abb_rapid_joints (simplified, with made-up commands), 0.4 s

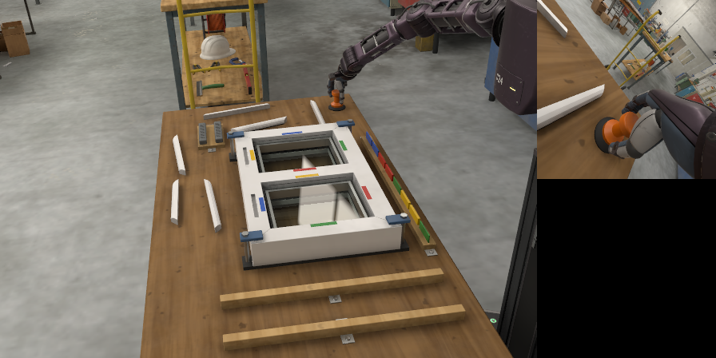R joints 41 75 -81 51 53 -36 83, 344 -693 879, -3 -7 -100, 26 -96 6, 48, tips 13 8 104, 20 68 106, 7 69 105, -8 35 50, -19 34 45. Torso joints 768. Base. Camera 747 1107 1675, -7 -85 -52, -99 11 -5
MoveAbsJ [41.3,75.3,-81.3,50.9,53.1,-35.6,83.5], v10, fine, tool0;
g_MoveTo 48.5;
Set_thumb [12.6,7.7,104.2];
Set_index [20.2,68.4,105.5];
Set_middle [7.4,69.1,104.9];
Set_ring [-8.2,34.9,49.6];
Set_little [-18.5,34.2,44.7];
Set_torso [768.1];
Set_base [0.0,0.0,0.0];

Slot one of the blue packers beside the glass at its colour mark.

MoveAbsJ [41.3,76.5,-81.0,51.9,55.1,-35.3,82.0], v20, fine, tool0;
g_MoveTo 47.4;
Set_thumb [12.6,9.0,104.3];
Set_index [19.7,69.3,105.2];
Set_middle [6.0,69.5,104.9];
Set_ring [-8.2,33.9,54.7];
Set_little [-17.5,32.5,48.5];
Set_base [0.0,-0.1,0.0];
